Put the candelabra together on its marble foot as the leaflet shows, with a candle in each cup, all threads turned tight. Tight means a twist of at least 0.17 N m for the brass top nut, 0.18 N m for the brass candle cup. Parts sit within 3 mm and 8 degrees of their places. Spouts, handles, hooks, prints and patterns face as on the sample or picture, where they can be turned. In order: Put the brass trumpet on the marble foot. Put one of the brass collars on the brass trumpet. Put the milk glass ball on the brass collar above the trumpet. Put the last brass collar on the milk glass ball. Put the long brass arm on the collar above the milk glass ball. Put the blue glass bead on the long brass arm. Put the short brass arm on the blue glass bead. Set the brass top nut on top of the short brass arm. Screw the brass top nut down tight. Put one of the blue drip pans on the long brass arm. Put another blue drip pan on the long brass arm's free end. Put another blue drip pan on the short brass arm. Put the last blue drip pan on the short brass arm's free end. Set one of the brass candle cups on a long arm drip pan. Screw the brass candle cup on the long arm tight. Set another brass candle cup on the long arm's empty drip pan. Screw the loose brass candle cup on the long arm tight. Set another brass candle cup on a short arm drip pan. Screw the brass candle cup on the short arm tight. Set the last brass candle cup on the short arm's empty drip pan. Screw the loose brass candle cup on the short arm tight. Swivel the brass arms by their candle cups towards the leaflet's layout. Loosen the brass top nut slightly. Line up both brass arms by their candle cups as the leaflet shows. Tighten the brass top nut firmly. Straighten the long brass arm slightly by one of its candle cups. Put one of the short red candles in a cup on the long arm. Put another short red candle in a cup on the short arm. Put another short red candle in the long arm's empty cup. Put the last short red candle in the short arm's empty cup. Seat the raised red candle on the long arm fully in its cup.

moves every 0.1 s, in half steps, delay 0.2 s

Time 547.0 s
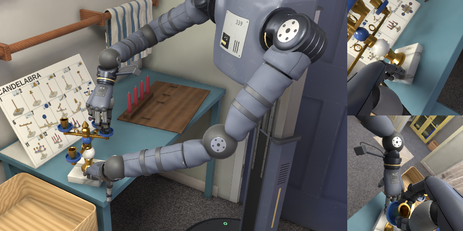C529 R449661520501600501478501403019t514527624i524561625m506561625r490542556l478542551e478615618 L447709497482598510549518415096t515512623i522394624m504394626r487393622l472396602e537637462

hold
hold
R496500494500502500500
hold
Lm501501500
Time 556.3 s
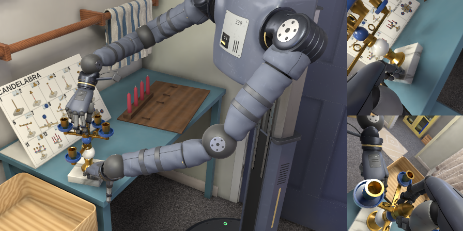C529 R431668523500600500469500405017t513529624i525560625m507563625r490543556l478542551e476615615 L447709497483598510549517415096t515512623i521394624m504393625r487393622l472396602e536637462

Lm501504501
R498500500500502500500
Rt512521493i496489496m499487494
R498498500500504500500
R498500500502512500500
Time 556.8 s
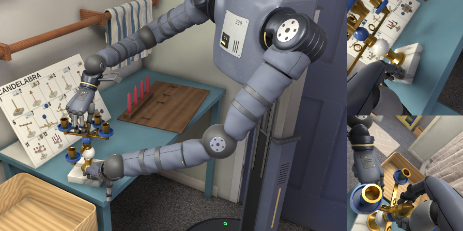C529 R431668523500600500459500409017t513529624i525560625m507563625r490543556l478542551e477616615 L447709497483598510549517415096t515512623i522394624m504394625r487393622l472396602e536637462

R498500502502520500500
R498500502500522500500
R498500502500522500500
R498500502500516500500
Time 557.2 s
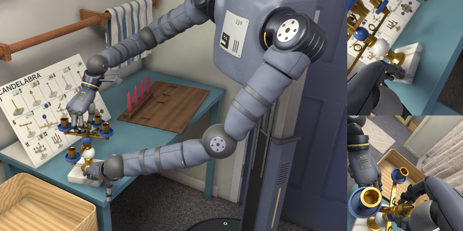C529 R431668523500600500450500413018t515529624i524561625m506562625r490543556l478542551e478617615 L447709497483598510549517415096t515512623i522394624m504393625r487393622l472396602e536637462

hold
hold
R496500502500506500500
R496498502500512500500
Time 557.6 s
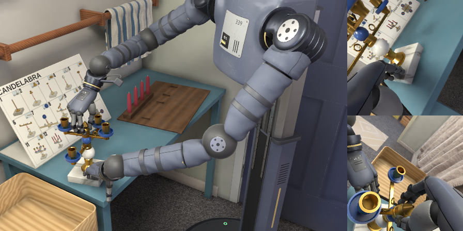C529 R431668523500600500443500418018t516529624i524561625m506562625r490543556l478542551e479618615 L447709497483598510549517415096t515512623i522394624m504393625r487393622l472396602e536637462

hold
Rt508521493i498490496
hold
hold
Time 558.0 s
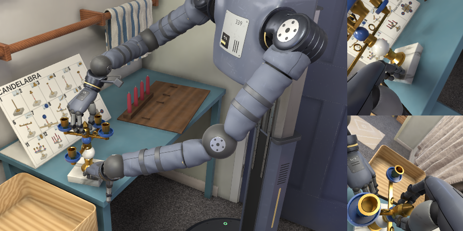C529 R431668523500600499440500420018t516529624i524561625m506562625r490543556l478542551e479619615 L447709497483598510549517415096t515512623i522394624m504393625r487393622l472396602e536637462

R498500502502508500500
R498500502502514500500
R498498502500510500500
hold
Lm501505501
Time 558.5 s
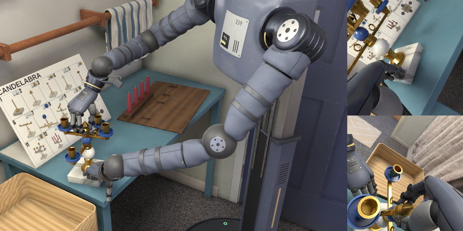C529 R431668523500600500436500423018t516529624i525560625m506562625r490543556l478542551e479619615 L447709497483598510549517415096t515512623i522394624m504393625r487393622l472396602e536637462

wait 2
R498500502500510500500
R498500502500516500500
R498500502502512500500
hold
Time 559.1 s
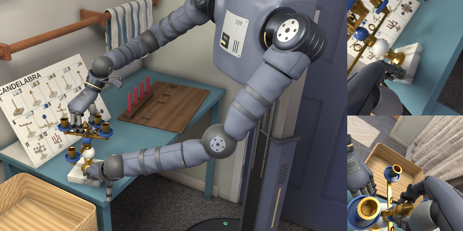C529 R431668523500600500435500424018t515529624i525560625m506562625r490543556l478542551e480620615 L447709497483598510549517415096t515512623i522394624m504393625r487393622l472396602e536637462

hold
R498500502500500500500t508516496i497493498m499489496
Rt503505499i499498500m500496499
R496500502500500500500t500499500i500501500m500501500
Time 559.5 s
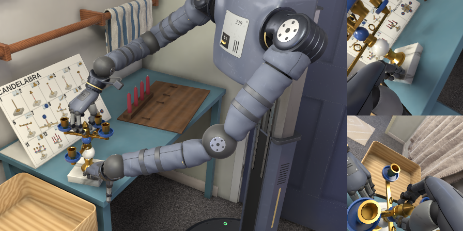C529 R431668523500600500430500428018t514529624i525560625m506563625r490543556l478542551e480621614 L447709497483598510549517415096t515512623i522394624m504393625r487393622l472396602e536637462

R496500502500494500500t500498500i500502500m500502500
R498500502500472500500t500498500i500503500m500503500
R500500500500446500500t500497500i500503500m500505500e475464510
R500502500502428498500t501494500i500508500m500506500r500499502l500498504
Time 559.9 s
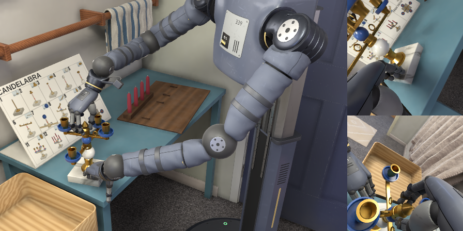C529 R430667523500600500435500424023t514526624i525563625m506564625r490543556l478542551e480620614 L447709497483598510549517415096t515512623i522394624m504394625r487393622l472396602e536637462

R500502500500422498500t501497500i499507500r500498506l500499503
R500500500498422500500m500503500r500499504l501498506
R500500500498426500500l501499503
R502500498500440500500r500500502l500500503
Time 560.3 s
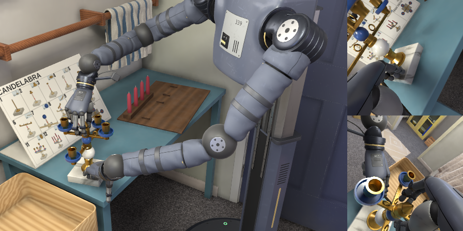C529 R430668523500600500482501402034t515522624i525571625m506570625r490541560l478541554e474613615 L447709497483598510549517415096t515512623i522394624m504394625r487393622l472396602e536637462

R502498498500468500500l500500502
Rr500500502
Rr500500502l500500502
Rr500500502l501500501
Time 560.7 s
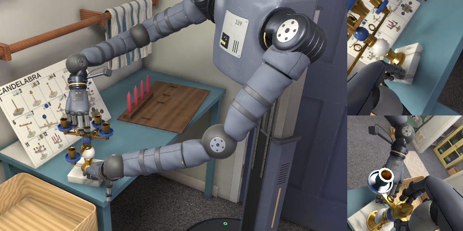C529 R431667523500600500517500402034t515522624i524571625m506571625r490541563l478540558e471612609 L447709497483598510549517415096t515512623i522394624m504394625r487393622l472396602e537637462

Rt500505500i499495500m500495500r500499503l501499501
R500502500
R500504500500498500500t500505500i500494500m500495500
Rt500504500i500495500m500495500
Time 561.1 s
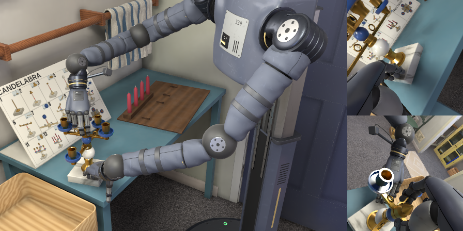C529 R431667523500600500517500401032t515523624i524570625m506570625r490541565l479539559e471612609 L447709497483598510549517415096t515512623i522394624m504394625r487393622l472396602e537637462

R498500500500498500500t500504500i500495500m500495500
Rt500499500i500499500m500498500
R500500500500502500500t500507498i499496498m500497498r500500499
Rt501515496i499493498m500494497r500500497l500501498 Lm501505502
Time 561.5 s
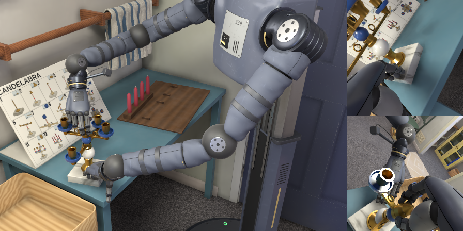C529 R431668523500600500519500402022t515528625i524564626m506564626r490540566l479539559e471612608 L447709497483598510549517415096t515512623i522394624m504394625r487393622l472396602e537637462

R498500502500502500500t502522493i498489497m500491496l501500497
R498500500r500500497l501500497
R500500500500506500500t502521493i498488496m500490496r500500497l501500497
R498500500500524500500r500500497 Lm501504501
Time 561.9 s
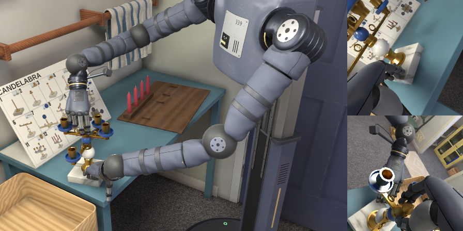C529 R431668523500600500517500402019t515529624i524563626m506564625r490540564l479539558e471612608 L447709497483598510549517415096t515512623i522394624m504394626r487393622l472396602e537637462

R498500500500542500500r500500497l500500498
R498500500500548500500r500500497l500500498 Lm501504500
R498498500500540500500
R498498500500522500500t508520494r500501498l500501498
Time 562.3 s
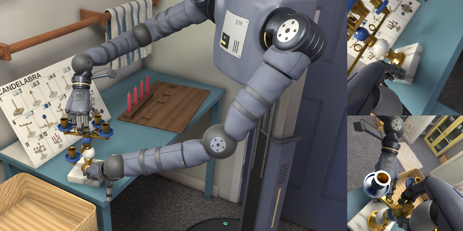C529 R431668523500600500500500400018t512530624i524563625m507564625r490540560l479539554e472612612 L447709497483598510549517415096t515512623i522394624m504394626r487393622l472396602e537637462

hold
Rt510521494i498490497m499489496l500501499
Rt510521493r499501499l500501499
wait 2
Rt511521493i498489496m499490496r500501499l500501499
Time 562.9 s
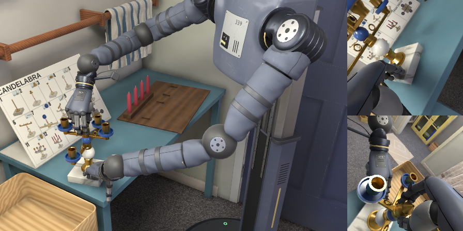C529 R431668523500600500482500402018t511530624i524562625m507563625r490541558l479540552e474613614 L447709497483598510549517415096t515512623i522394624m504394625r487393622l472396602e537637462

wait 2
R500498498500508500500e498492504
R500498498500514500500
R500498500500514500500t512521493r500501500
R500498500500514500500
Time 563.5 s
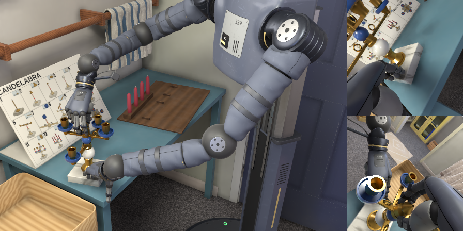C529 R431668523500600500479500402017t512530624i525562625m506563625r490542556l478542551e474612615 L447709497483598510549517415096t515512623i522394624m504394625r487393622l472396602e537637462

hold
hold
Rt514522492i497489496
Lm501504502
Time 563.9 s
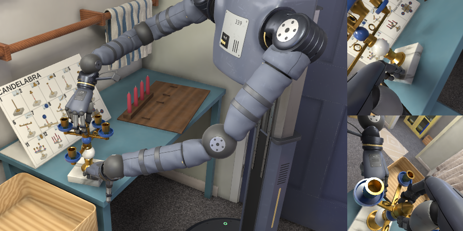C529 R430668523500600500472500404017t512530624i524562625m506563625r490543556l478542550e474612616 L447709497483598510549517415096t515512623i522394624m504394625r487393622l472396602e536637462

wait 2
R500498498500508500500
R500498498500514500500
R500498498500516500500
R502498498500514500500
R502498498500510500500 Lm500504500
